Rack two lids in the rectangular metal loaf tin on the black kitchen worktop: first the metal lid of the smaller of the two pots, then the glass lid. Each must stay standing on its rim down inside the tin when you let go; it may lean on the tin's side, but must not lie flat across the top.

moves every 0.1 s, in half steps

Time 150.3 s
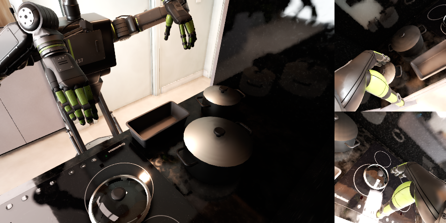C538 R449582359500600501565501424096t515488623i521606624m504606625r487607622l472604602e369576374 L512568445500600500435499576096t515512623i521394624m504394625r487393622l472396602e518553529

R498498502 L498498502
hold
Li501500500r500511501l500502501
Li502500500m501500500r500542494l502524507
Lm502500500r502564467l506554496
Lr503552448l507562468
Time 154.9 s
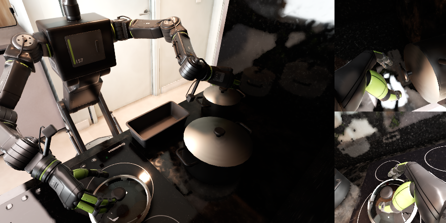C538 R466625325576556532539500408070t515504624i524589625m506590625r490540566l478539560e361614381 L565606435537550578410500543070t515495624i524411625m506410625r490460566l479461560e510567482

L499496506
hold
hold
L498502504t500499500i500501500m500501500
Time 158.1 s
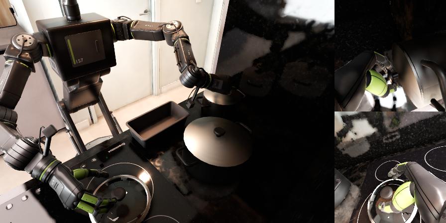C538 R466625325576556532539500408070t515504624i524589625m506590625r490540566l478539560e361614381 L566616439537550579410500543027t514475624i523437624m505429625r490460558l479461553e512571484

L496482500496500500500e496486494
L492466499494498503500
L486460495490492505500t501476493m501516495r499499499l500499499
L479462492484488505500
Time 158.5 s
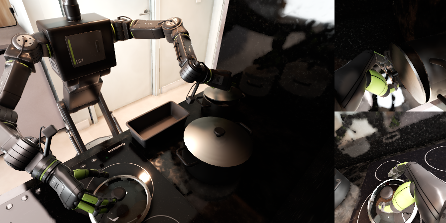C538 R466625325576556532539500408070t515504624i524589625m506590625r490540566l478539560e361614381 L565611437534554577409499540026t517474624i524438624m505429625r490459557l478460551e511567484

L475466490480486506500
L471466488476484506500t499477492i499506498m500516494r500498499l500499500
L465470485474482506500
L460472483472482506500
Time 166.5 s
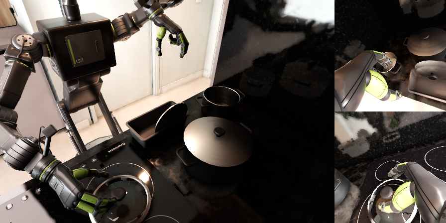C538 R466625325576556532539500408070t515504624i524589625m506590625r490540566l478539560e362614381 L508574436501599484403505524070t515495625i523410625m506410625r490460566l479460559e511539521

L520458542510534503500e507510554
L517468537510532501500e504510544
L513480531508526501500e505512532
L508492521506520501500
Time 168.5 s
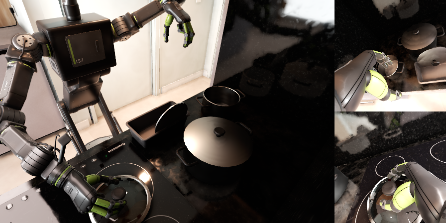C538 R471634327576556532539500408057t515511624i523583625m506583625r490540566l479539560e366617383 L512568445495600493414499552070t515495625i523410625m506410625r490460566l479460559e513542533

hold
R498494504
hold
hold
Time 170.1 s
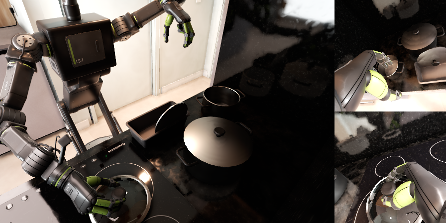C538 R471635327577556532538500408034t515521625i524571626m506570626r490540566l479539560e366618383 L512568445495600493414499552070t515495625i523410625m506410625r490460566l479460559e513542533

Rt501518496i499491498m500493497r500500497l500500498
Rt502528491i498485496m500488495l501500497
Rt502522494i498488497m500490496r500500497
Rt502523494i498486497m500489497r500500497l501501497
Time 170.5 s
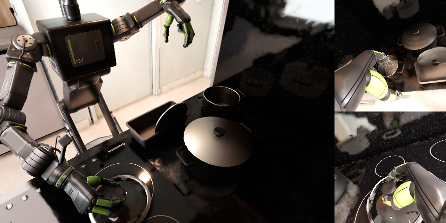C538 R471635327577556532538500408030t515524624i524570625m506569625r490540563l479539557e366618383 L512568445495600493414499552070t515495625i523410625m506410625r490460566l479460559e513542533

Rm500488496r500500497
Rt503524493r500500497l500500498
Ri498486496r500500497l500500498
R498494502t503526492i498485496l500500498
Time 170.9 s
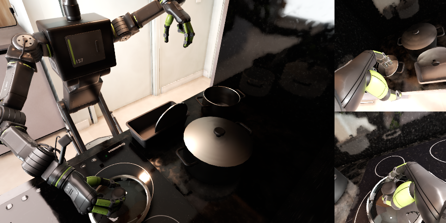C538 R471635327577556532538500408030t515524624i524569626m506568625r490540560l479540554e366618383 L513568445495600493414499552070t515495625i523410625m506410625r490460566l479460559e513542533

R498480504r500501497l500501498
R499460506498498500500t503527491m500488495l500501498
R499442510492496501500t504530490i498483495m500486495
R499434516484494503500t505531489m500485494r500501499l500501499e499484492
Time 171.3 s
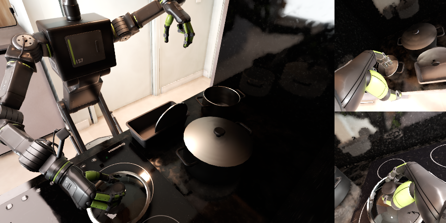C538 R471628328576557531540498408030t514524624i524569626m506568625r490541557l478541552e365615382 L513568445495600494414499552070t515495625i523410625m506410625r490460566l479460559e513542533

R502432522476490504500l500501499e499484492
R504434528472486504500r500501499
R505440532470484507500
R507440536468482507500
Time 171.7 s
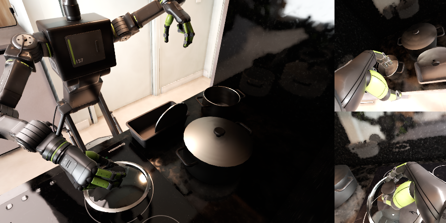C538 R472615333571565526548482414030t515524624i525569626m506568625r490542556l478542551e364611380 L512568445495600493414499552070t515495625i523410625m506410625r490460566l479460559e513542533

R507444540468482507500r499502499
R506448542470482505500
R506450544470480505500
R508452547468480507500
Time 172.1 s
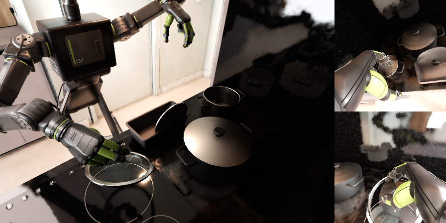C538 R474604341565574519561465429030t516524624i525569626m506568625r490543556l478542551e363607378 L512568445495600493414499552070t515495625i523410625m506410625r490460566l479460559e513542533

R508454549468480507500
R508456551470480507500
R509458553470480507500
R509460555470480507500
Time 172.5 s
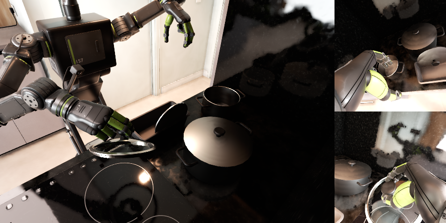C538 R476596352558581510572454448030t517524624i525569626m506568625r490543556l478542551e364603377 L513568445495600493414499552070t515495625i523410625m506410625r490460566l479460559e513542533

R509464559472478506500
R511466561472478506500
R511466563470480507500
R510468565470480507500
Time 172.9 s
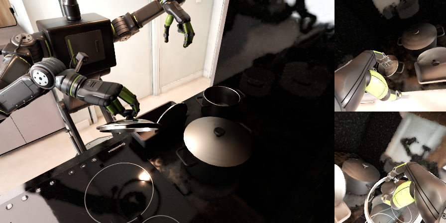C538 R478589364553585501581449472030t517524624i525569626m506568625r490543556l478542551e366598376 L513568445495600493414499552070t515495625i523410625m506410625r490460566l479460559e513542533

R510472567470478507500
R510476569470478507500
R510478569470480507500
R510482569470480505500t501531489i497482494
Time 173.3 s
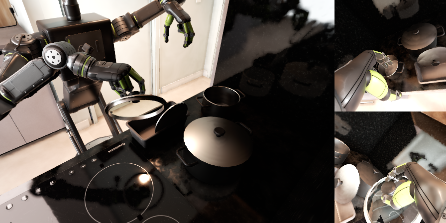C538 R481584379549586490587450497030t518524624i525569626m506567625r490543556l478542551e371593375 L513568445495600493414499552070t515495625i523410625m506410625r490460566l479460559e513542533

R510486571470480505500
R510492571470480505500
R510496569470480505500e520466500
R510500569470478505500e510446497
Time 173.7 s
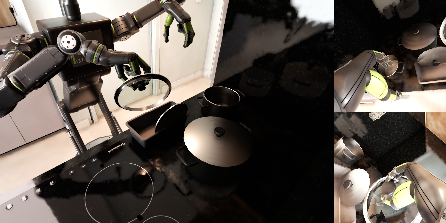C538 R484583394549584478587455521029t518524624i525569625m506567625r490543556l478542551e376588375 L513568446495600493414499552070t515495625i523410625m506410625r490460566l479460559e513542533

R510506565470478507500e508434497
R507514562470480507500e512438503
R507518560470480505500t500531489m499487495e510438505
R507530556470480507500e515442509
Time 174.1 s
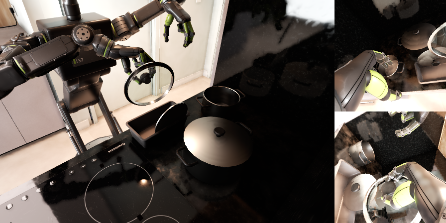C538 R486587407549580466584467544029t517524624i525569625m506567625r490543556l478542551e378574376 L513568446495600493414499552070t515495625i523410625m506410625r490460566l479460559e513542533

R506540550471482509500e519450510
R504548544471482509500e523460512
R503556534473484508500e525474512
R500560526474486506500e525488510
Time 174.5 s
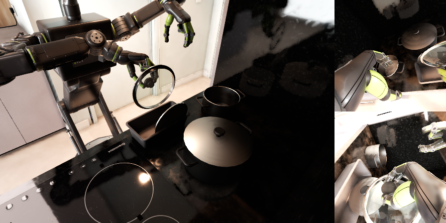C538 R487596415549576457579482559029t516524624i525569625m505568625r490543556l478542551e383565378 L513568446495600493414499552070t515495625i523410625m506410625r490460566l479460559e513542533

R499550516480490506500t500531489m501486494e519488508
R497536508488492503500e511486507
R496518502494496501500e504490504
R496502502
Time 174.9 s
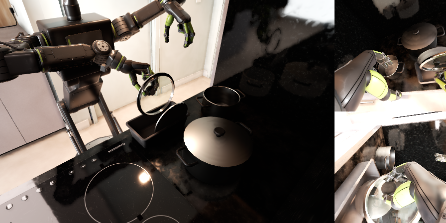C538 R488607418550571451575493566029t515524624i525569625m507568626r490543556l478542551e386563380 L513568446495600493414499552070t515495625i523410625m506410625r490460566l479460559e513542533

hold
hold
hold
hold
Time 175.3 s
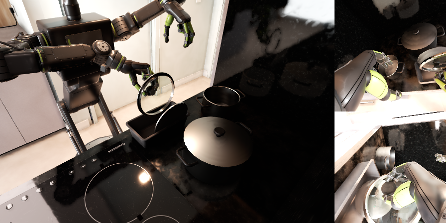C538 R488607418550572451575493566029t515524624i525569625m507568626r490543556l478542551e386563380 L513568446495600493414499552070t515495625i523410625m506410625r490460566l479460559e513542533

R496496498
R494498499
Rt503531489
hold
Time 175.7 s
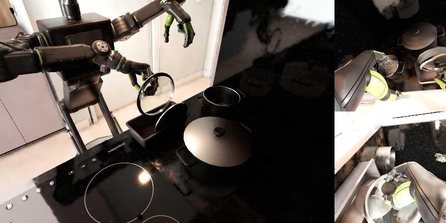C538 R488607418550572451575493566029t515524624i525569625m507568626r490543556l478542551e385563379 L513568446495600493414499552070t515495625i523410625m506410625r490460566l479460559e513542533

hold
R498520498499500494500e498506498
R498544496501500490500e498518496
R498554496503498490500e495530492
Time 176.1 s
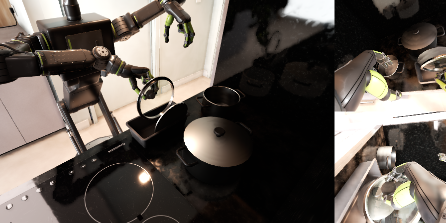C538 R488612418552570451575490566029t516524624i525569625m507568626r490543556l478542551e385565379 L513568446495600493414499552070t515495625i523410625m506410625r490460566l479460559e513543533

R498550496501498490500
R496544498
R496534500500500496500
R498524500
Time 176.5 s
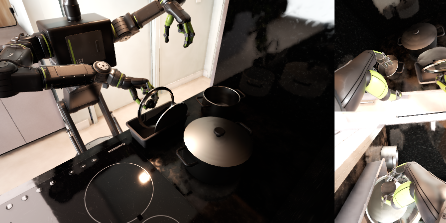C538 R488623417556568453573486566029t516524624i525569625m507568626r490543556l478542551e385574377 L513568445495600493414499552070t515495625i523410625m506410625r490460566l479460559e513543533

R498518500
R496514502
R496510502
R496504500
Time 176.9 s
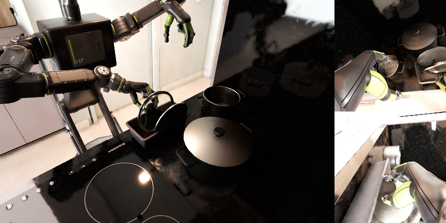C538 R488627417556568453573486566029t516524624i525569625m507568626r490543556l478542551e385578377 L513568446495600493414499552070t515495625i523410625m506410625r490460566l479460559e513543533

hold
hold
R498500500500500500500t501516496i498491498m500492497
Rt501500500i500499500m500499500
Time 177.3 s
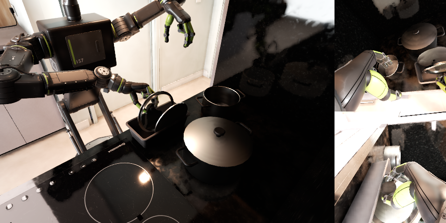C538 R488627417556568453573486566030t516524624i525569625m507568626r490543556l478542551e385578377 L513568446495600493414499552070t515495625i523410625m506410625r490460566l479460559e513543533

Rt500498500i500502500m500502500
Rt500497500i500504500m500504500
Rt500491500i500511500m500511499r500499502l500499501
Rt499479499i499523499m500523498r501496504l501497503
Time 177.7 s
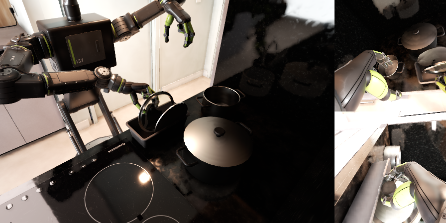C538 R488627417556568453573486566039t516519624i526574625m507573626r490543556l478542551e385578377 L513568446495600493414499552070t515495625i523410625m506410625r490460566l479460559e513543533

Rt499484500i499517500m500520499r500499505l500499504
Rt499491500i498509500m500511500r500499503l501499503
Ri499500500m500501500r500500506l500501504
Rl501499504
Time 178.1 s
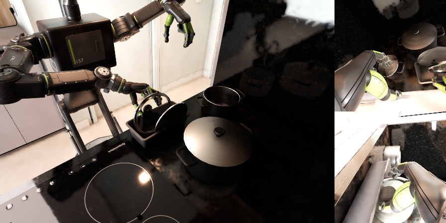C538 R488627417556568453573486566072t515504624i524590625m507591625r490541561l478540555e385578377 L513568446495600493414499552070t515495625i523410625m506410625r490460566l479460559e513543533

Rr500499505l501499504
Rr500500502
hold
hold
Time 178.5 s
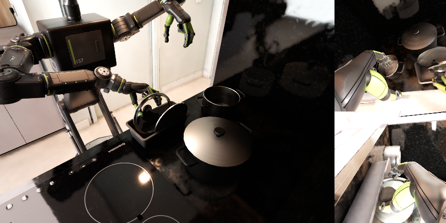C538 R488627417556568453573486566071t515504624i524590625m507590625r490540566l479539559e385578377 L513568446495600493414499552070t515495625i523410625m506410625r490460566l479460559e513543533

R489486507
R479474516
R472466522
R468460527
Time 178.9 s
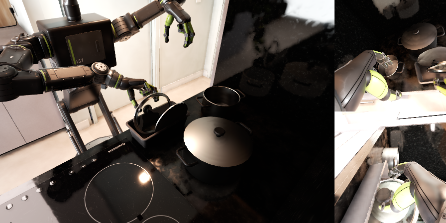C538 R485623420556568453573486567071t515504624i524590625m507590625r490540566l479539559e384576377 L513568446495600493414499552070t515495625i523410625m506410625r490460566l479460559e513543533

R463446531
R459434536
R459424536
R463424533
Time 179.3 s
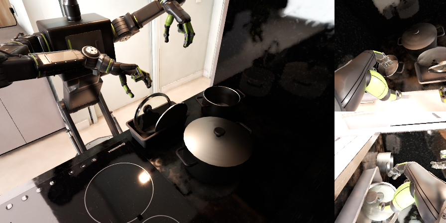C538 R477609427556568453573486566071t515504624i524590625m507590625r490540566l479539559e381565378 L513568446495600493414499552070t515495625i523410625m506410625r490460566l479460559e513543533

R470440525
R479460516 L498498500
R491480507
R496492502
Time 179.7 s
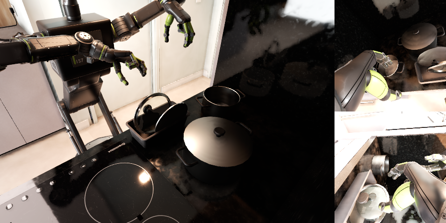C538 R472600431556568453574486566071t515504624i524590625m507590625r490540566l479539559e379558379 L513568446495600493414499552070t515495625i523410625m506410625r490460566l479460559e513543533

hold
hold
hold
hold
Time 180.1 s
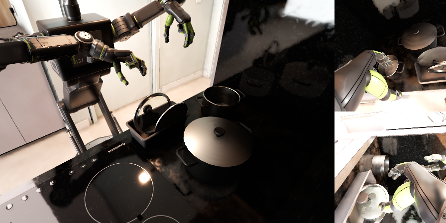C538 R473600431556568453574486566071t515504624i524590625m507590625r490540566l479539559e379557379 L513568446495600493414499552070t515495625i523410625m506410625r490460566l479460559e513543533

hold
hold
hold
hold
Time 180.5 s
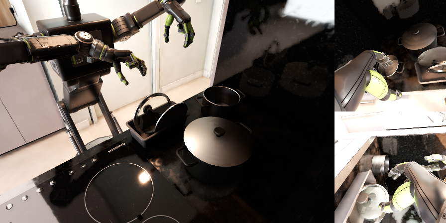C538 R473600431556568453574486566071t515504624i524590625m507590625r490540566l479539559e379557379 L513568446495600493414499552070t515495625i523410625m506410625r490460566l479460559e513543533

hold
hold
hold
hold
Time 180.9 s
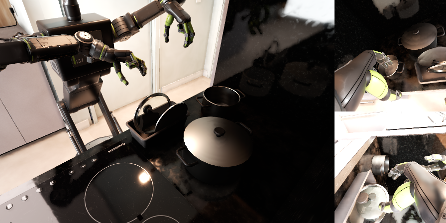C538 R473600431556568453574486566071t515504624i524590625m507590625r490540566l479539559e379557379 L513568446495600493414499552070t515495625i523410625m506410625r490460566l479460559e513543533

hold
hold
hold
hold
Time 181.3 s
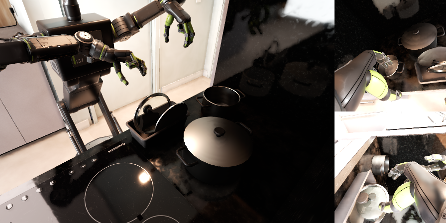C538 R473600431556568453574486566071t515504624i524590625m507590625r490540566l479539559e379557379 L513568446495600493414499552070t515495625i523410625m506410625r490460566l479460559e513543533

done
